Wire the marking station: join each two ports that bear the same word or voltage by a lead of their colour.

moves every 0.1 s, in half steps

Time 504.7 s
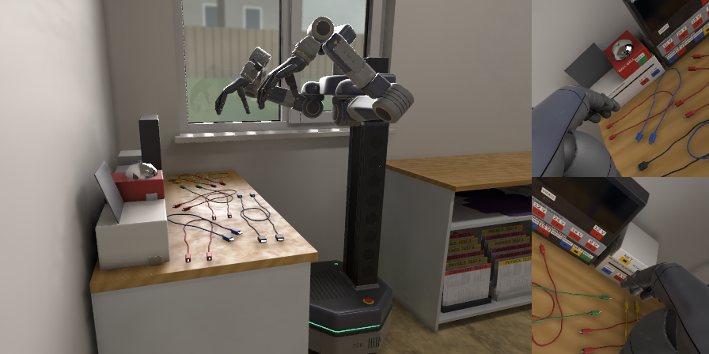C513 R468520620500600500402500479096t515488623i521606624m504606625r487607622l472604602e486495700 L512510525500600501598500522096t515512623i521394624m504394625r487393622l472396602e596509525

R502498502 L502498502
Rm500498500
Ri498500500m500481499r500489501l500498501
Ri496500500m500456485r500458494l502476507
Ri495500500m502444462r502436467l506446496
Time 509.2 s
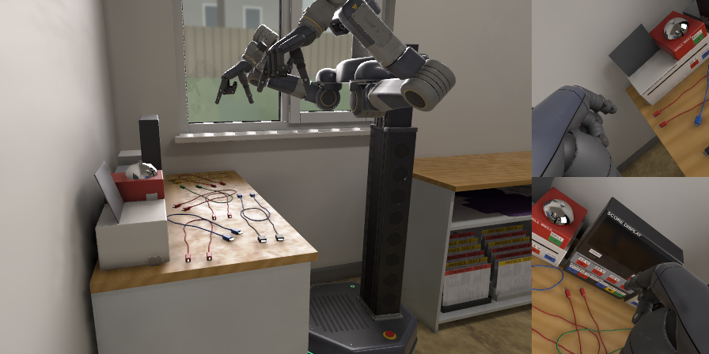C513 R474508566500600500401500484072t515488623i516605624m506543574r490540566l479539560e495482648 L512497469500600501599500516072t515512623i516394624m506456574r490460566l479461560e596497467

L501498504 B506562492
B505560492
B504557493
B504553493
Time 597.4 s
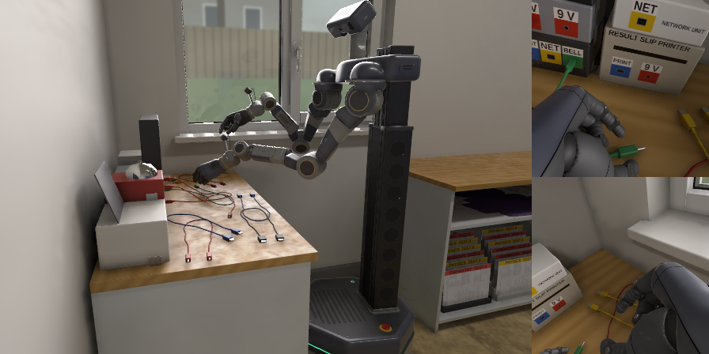C513 R455544656451568446426500568019t515523625i515571625m506543574r490540566l479539559e546563702 L430594628454568557577500563015t515474624i515432625m506457574r490460566l478461559e543567578

L488526496t500497500i500504500
L494524497t500498501i500504500
L498520498t500498501i500504500
Lt500497500i500504500
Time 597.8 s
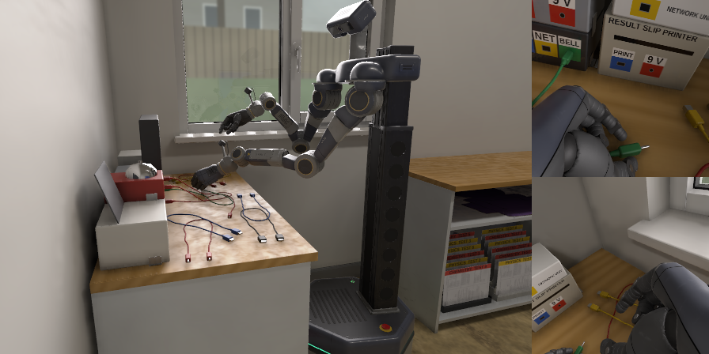C513 R455544656451568446426500568019t515523625i515571625m506543574r490540566l479539559e546563702 L428599627454568557577500563010t515471624i515436626m506457574r490460566l478461559e542566578

L502502498t500495500i500504500
Lt500495500i500504500
Lt500496500i500504500
Lt500495500i500504500
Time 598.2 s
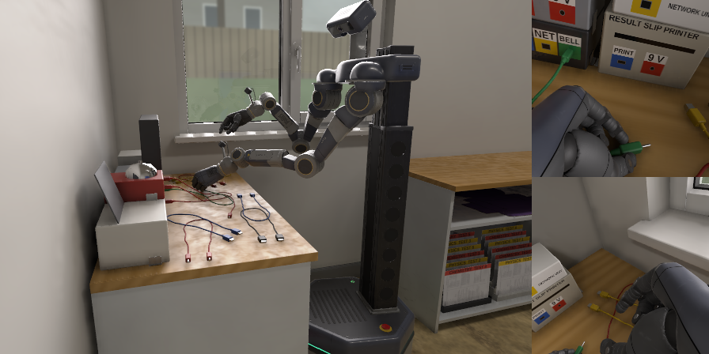C513 R455544656451568446426500568019t515523625i515571625m506543574r490540566l479539559e546563702 L428600627454568557577500563003t515466625i516440626m506457574r490460566l478461559e542566578

Lt500497500i500502500
Lt501492497i502508497m500500499r500500499
Lt502484494i503517493m500500497r500500497l501500498
Lt502478491i504523490
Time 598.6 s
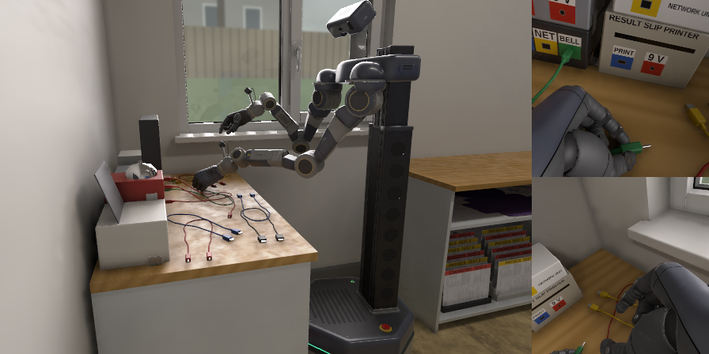C513 R455544656451568446426500568019t515523625i515571625m506543574r490540566l479539559e546563702 L428600627454568557577500563000t515464624i516442625m506456573r490460565l479461559e542566578

Lm500500497r500500497l501499497
Lm500500497r500500497
Lt503478491i502522490m500500497l501500498
Lm500500497r500500497l500500498
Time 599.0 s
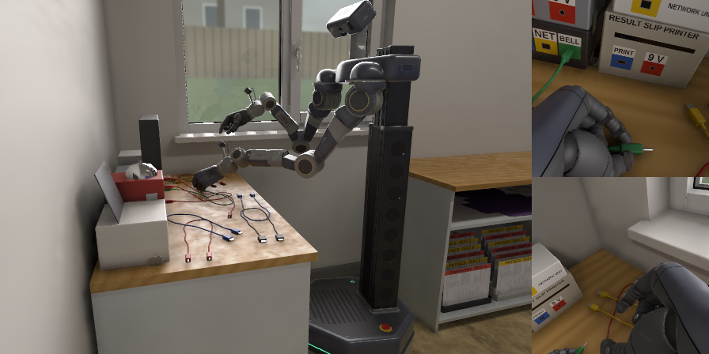C513 R455544656451568446426500568019t515523625i515571625m506543574r490540566l479539559e546563702 L428600627454568557577500563000t513464624i518443625m506456569r490460561l479460556e542566578

hold
Lm500500497r500500497l500500498
L502496498
L502488498500498500500m500500497r500499498l500499498
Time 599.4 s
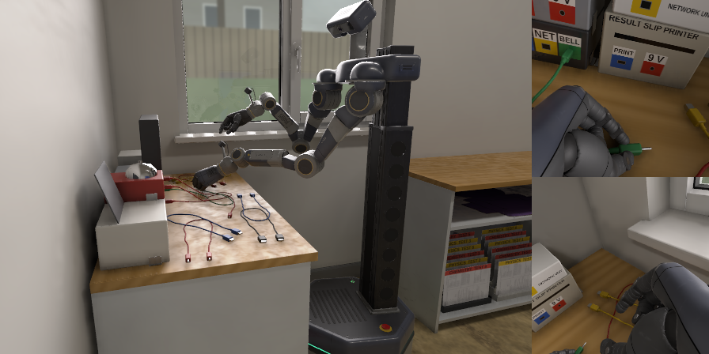C513 R455544656451568446426500568019t515523625i515571625m506543574r490540566l479539559e546563702 L428599627454568557577500563000t513464624i516443625m506456566r491460558l479460553e542566578

L503474494
L505452480500494502500m500499498r499499498
L509436463500486500500
L510424441500476500500m500499498r499499499l500499499
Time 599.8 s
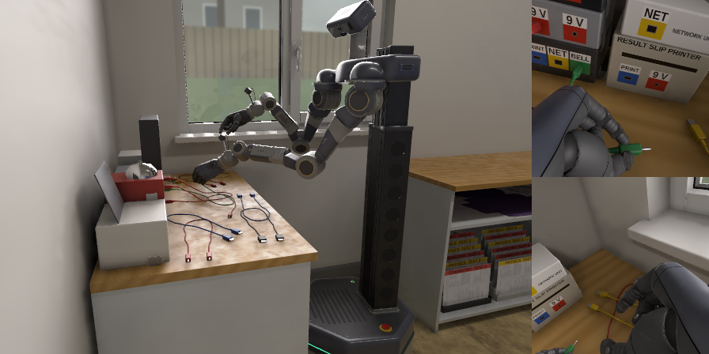C513 R455544656451568446426500568019t515523625i515571625m506543574r490540566l479539559e546563702 L429590623450568554574500568000t513464624i516443625m506455564r490459557l479459552e543567578

L510420425500468500500
L510424415500464500500
L510430409500462500500
L512448399500458500500
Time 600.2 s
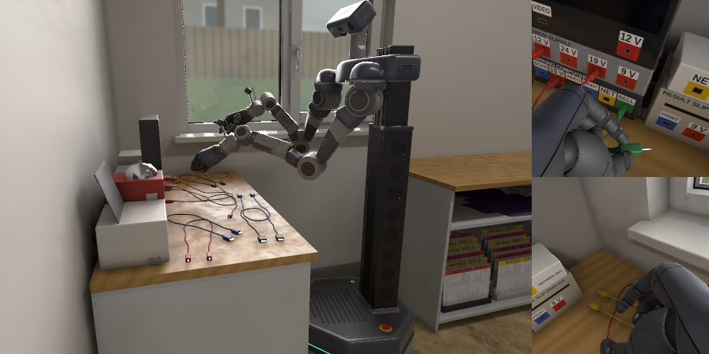C513 R455544656451568446426500568019t515523625i515571625m506543574r490540566l479539559e546563702 L430574605438568539554500584000t513464624i516443625m506455563r490458556l478458551e544567578

L513470389500454500500
L512482385500452500500
L511484386500452502500
L509484386500450502500
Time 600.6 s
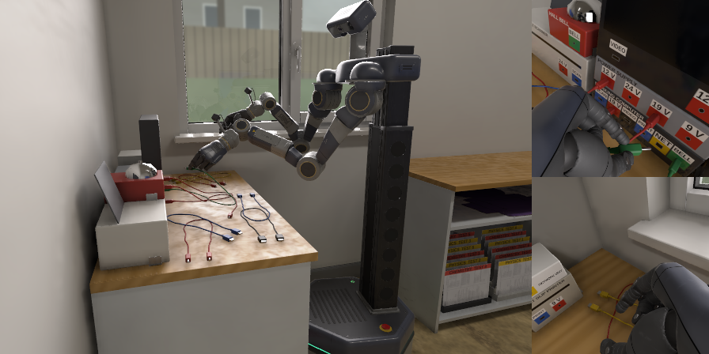C513 R455544656451568446426500568019t515523625i515571625m506543574r490540566l479539559e546563702 L432569580429568516522500598000t513464624i516443625m506455563r490458556l478458551e543567576

L509486386500450500500
L511486388500452500500
L511484388500452500500
L509478388500452500500
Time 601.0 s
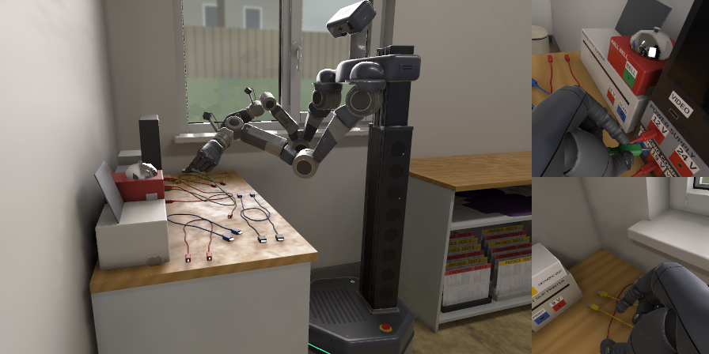C513 R455544656451568446426500568019t515523625i515571625m506543574r490540566l479539559e546563702 L434566555428568489485500599000t513464624i516443625m506455563r490458556l478458551e538564575

L507470390500454500500
L507468392500456500500
L506474398500458500500
L496506429500472500500
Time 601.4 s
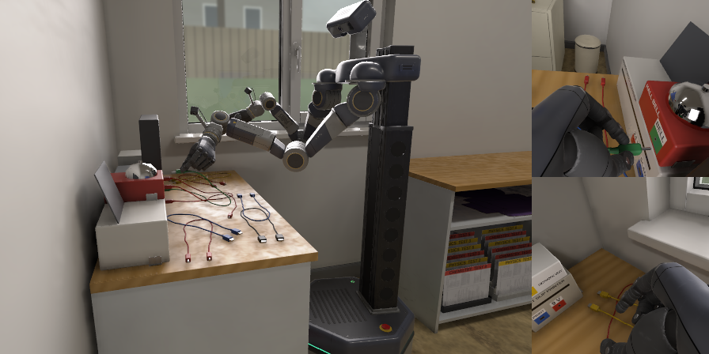C513 R455544656451568446426500568019t515523625i515571625m506543574r490540566l479539559e546563702 L435560530435568466453500588000t513464624i516443625m506455563r490458556l478458551e528556571

L487538464500488500500
L488542486500496500500
L495528495
L500512500
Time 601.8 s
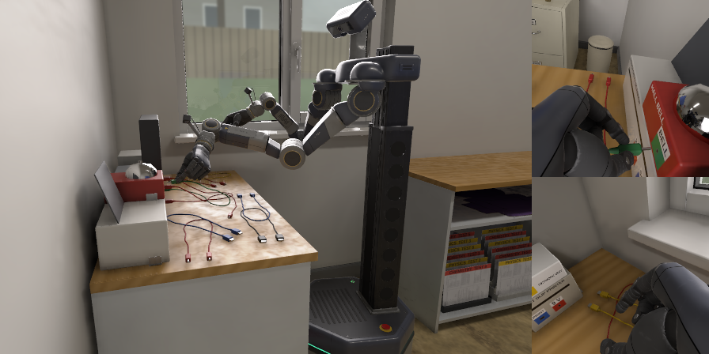C513 R455544656451568446426500568019t515523625i515571625m506543574r490540566l479539559e546563702 L433568525438568462448500585000t513464624i516443625m506455563r490458556l478458551e526554568

L502504500
hold
hold
L501500496497504504500
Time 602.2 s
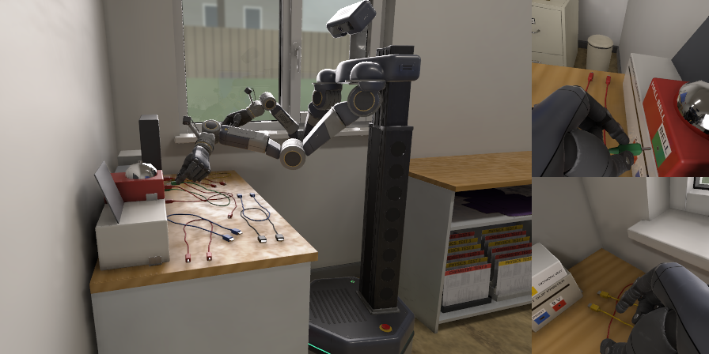C513 R455544656451568446426500568019t515523625i515571625m506543574r490540566l479539559e546563702 L433568526437568462449500586000t513464624i516443625m506455563r490458556l478458551e526555568

L499502492497506508500
L497502494497506506500
L495498495499502504500
L494500497
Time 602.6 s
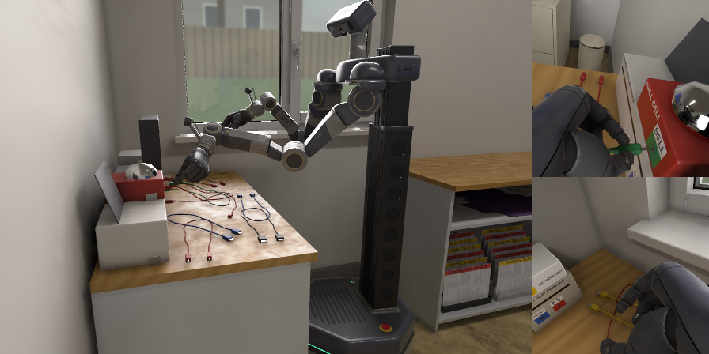C513 R455544656451568446426500568019t515523625i515571625m506543574r490540566l479539559e546563702 L431569524434565463451500587000t513464624i516443625m506455563r490458556l478458551e527557567

L495502495
L495500495502498502500
L496496497506496503500
L496496499506494503500
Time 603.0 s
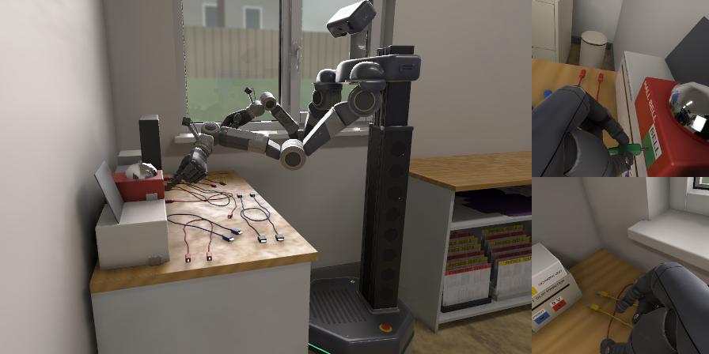C513 R455544656451568446426500568019t515523625i515571625m506543574r490540566l479539559e546563702 L430569524434565463449497586000t512464624i516443625m506455563r490458556l478458551e526555567

L492496499504492503500
R502500498 L493498495506496503500
L493502491509500505500
L491502493507498505500
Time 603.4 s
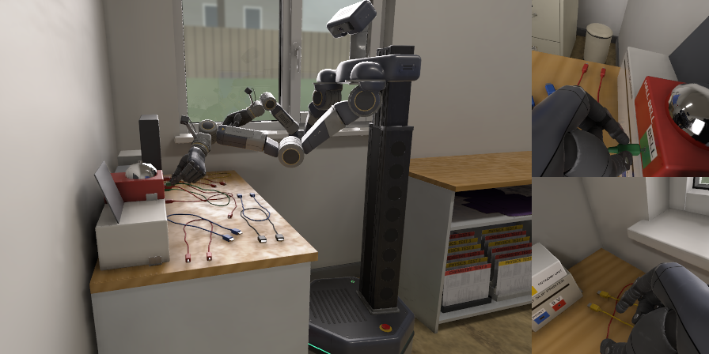C513 R456544657451568446426500568019t515523625i515571625m506543574r490540566l479539559e546563702 L429569524433565464447492584000t512463624i516443625m506455563r490458556l478458551e524553567

L491498495502496502500
L492498497
hold
Lt507479492r500499499
hold
L494500497500500502500t508475490i505527487r500499500
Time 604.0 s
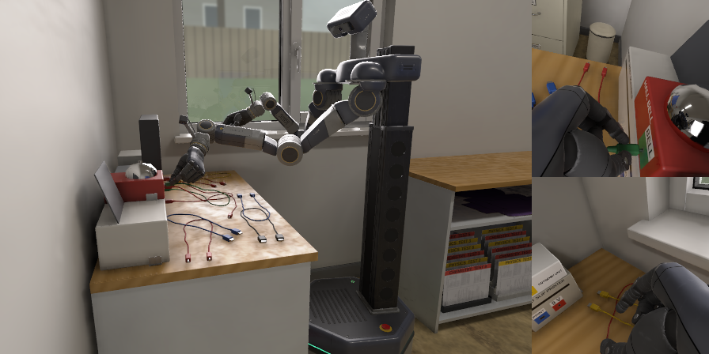C513 R456544657451568446426500568019t515523625i515571625m506543574r490540566l479539559e546563702 L428569524434565463445492583000t511463623i516443625m506455563r490457556l478458551e522551567

L492500501496498512500t510466482i508536479
L490500503495496524500t510464481i508537478
L490506497498500532500i508538477
L491508493501506534500t509465481
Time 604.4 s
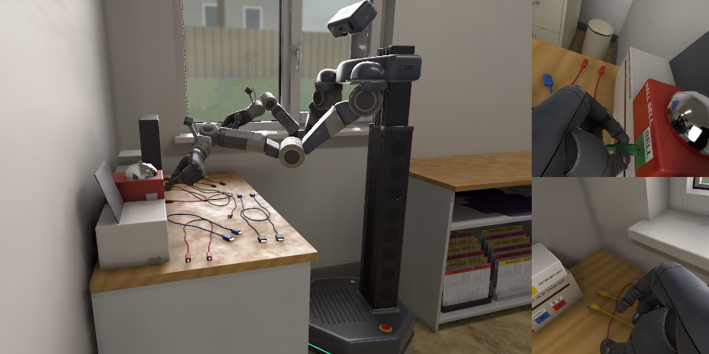C513 R456544656451568446426500567019t515523625i515571625m506543574r490540566l479539559e546563702 L428569524426554460444486582000t509461623i516442625m506455562r490457556l478458551e525554567

L488504496498502530500
L483500504497494522500
L482502500502498514500
L483504494507508509500
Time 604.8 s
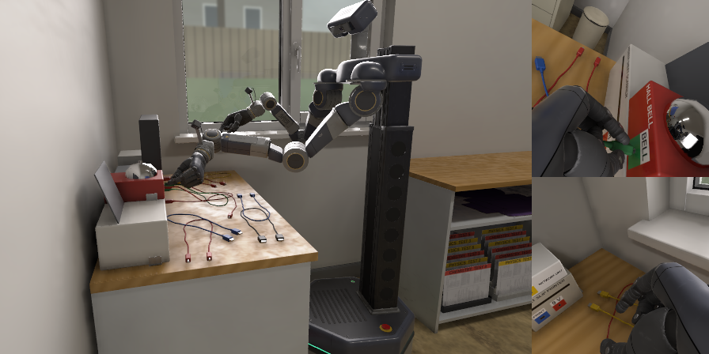C513 R456544656451568446426500568019t515523625i515571625m506543574r490540566l479539559e546563702 L427568523420542458446477581000t504458621i517443625m506455562r490457556l478458551e527557566

L484504496505506505500
L484502502502500502500
hold
L486504502500502500500
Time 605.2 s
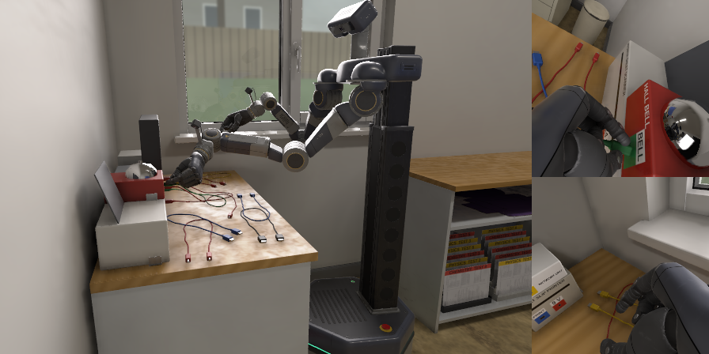C513 R456544656451568446426500568019t515523625i515571625m506543574r490540566l479539559e546563702 L426568523419541458446474580000t502458620i517444625m506455562r490457556l478458551e527557566

hold
hold
L494500499500502500500t517469484i507536478
L500498498500500500500t515478491i504528486m500500502r500501502l500501501
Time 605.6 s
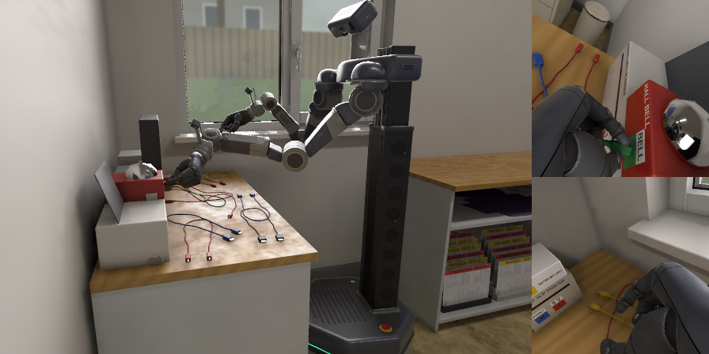C513 R456544656451568446426500568019t515523625i515571625m506543574r490540566l479539559e546563702 L426568523419541458445475580000t502458620i517444625m506455562r490457556l478458551e527556566

Lt513496500i500509496m500501507r500503504l501503503
L500498500t512509503i499494500r500502508l501502507
Lt513511504i498492501m500501509r500501507
Lt508511503i498492501r500500506
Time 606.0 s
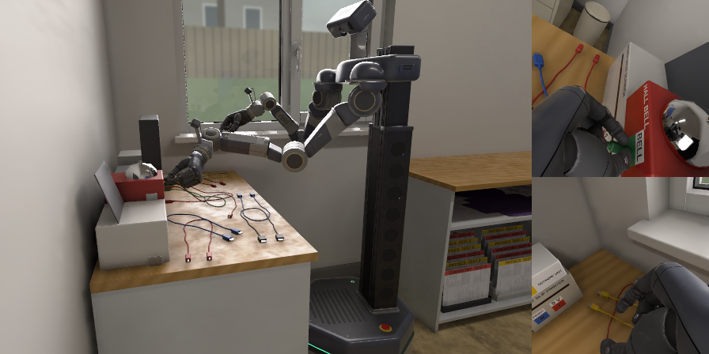C513 R455544657451568446426500568019t515523625i515571625m506543574r490540566l479539559e546563702 L426568523419541458445475580001t514464623i516441625m507456570r490460563l479461557e527557566

L502502498494504497500t502505501i498494500m500501504r500500504l500500502
L504502499487508494500t502505501i500498500m500500502r500500504
L506504497472518486500t501506501i500501500
L510508497457528478500l500500501e538540489
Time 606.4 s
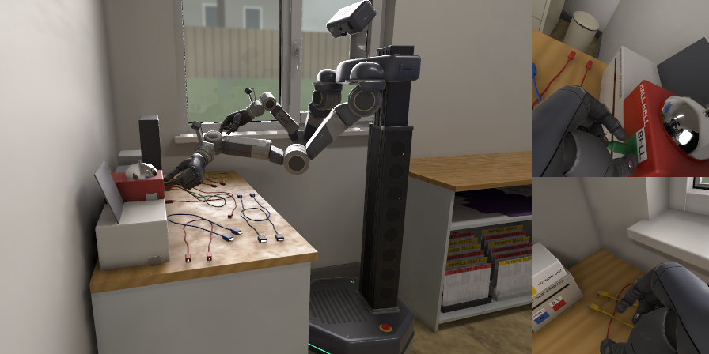C513 R455544657451568446426500568019t515523625i515571625m506543574r490540566l479539559e546563702 L426568523419541459450487586008t516469624i515436625m507457574r490460568l479461559e530560565

L512508498453530475500t500502501
L510506499458528480500t499499500r500500499
L508504499475516489500
L504502499490506497500r500500498
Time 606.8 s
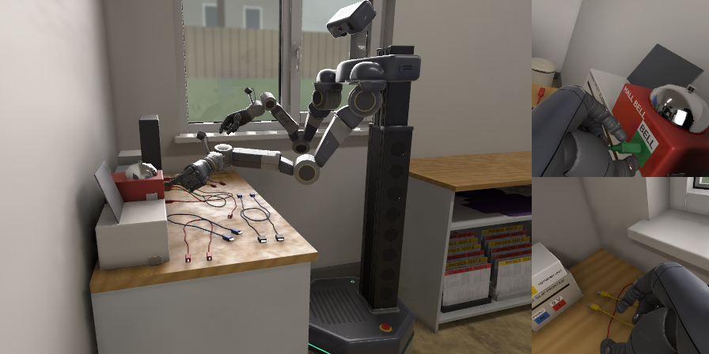C513 R455544656451568446426500568019t515523625i515571625m506543574r490540566l479539559e546563702 L428570523418542462468519593009t515470625i515437626m507457575r490460568l478461560e538567562

Lt500499500
hold
hold
L502498498502504498500t500495500i501504500
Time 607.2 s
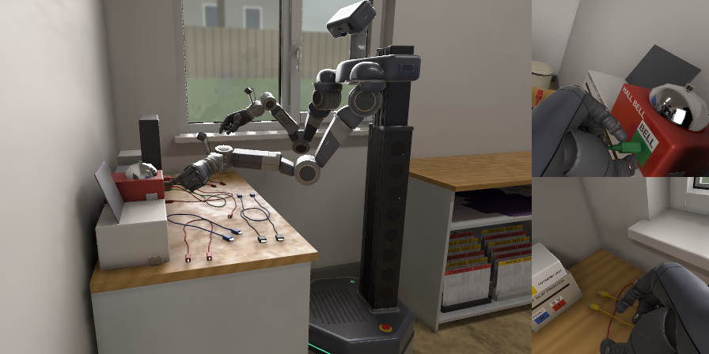C513 R455544656451568446426500568019t515523625i515571625m506543574r490540566l479539559e546563702 L428570523417542463468520593008t515470625i515437626m507457575r490460567l478461560e538568562

L503496496502508498500t500494500i501505500
Lt500494500i501505500
Lt500498500i500502500
Lt501484494i502515494m500500498r500500498l501500499
